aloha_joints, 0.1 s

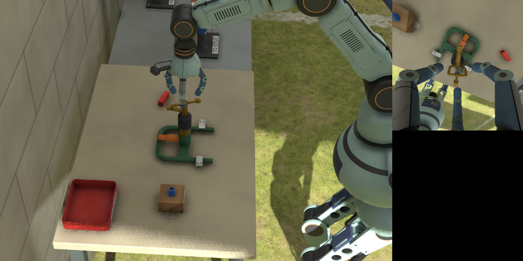R joints -6 26 80 0 66 94, 540 56 1055, -1 1 -100, 4 -100 -1, 63, tips 0 -40 146, 34 19 147, -35 20 147. Torso joints 277. Base. Camera 310 1494 2265, 10 -73 -68, -99 -15 1
[-0.102, 0.453, 1.403, -0.009, 1.157, 1.639, 0.45, 0.000, -0.040, 0.146, 0.034, 0.019, 0.147, -0.035, 0.020, 0.147, 0.277, 0.000, 0.000, 0.000]

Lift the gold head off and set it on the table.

[-0.100, 0.451, 1.410, -0.006, 1.148, 2.068, 0.45, 0.000, -0.040, 0.146, 0.035, 0.020, 0.146, -0.034, 0.020, 0.147, 0.277, 0.000, 0.000, 0.000]
